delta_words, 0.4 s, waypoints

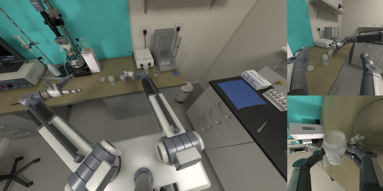R -198 691 709, -79 46 42, 46 88 -10, 43, tips 0 -31 145, 12 30 146, -12 30 146. L -463 492 436, 78 7 62, 62 4 -78, 126, tips 0 75 145, 12 -74 147, -12 -74 147. Camera 1659, 0 83 56, 100 0 0

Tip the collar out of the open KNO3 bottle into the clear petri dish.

R right 8 down 16 near 2 tipnear 19 cw 7 tipleft 11 close 15t500510497i500491498m500490498 L tipaway 0
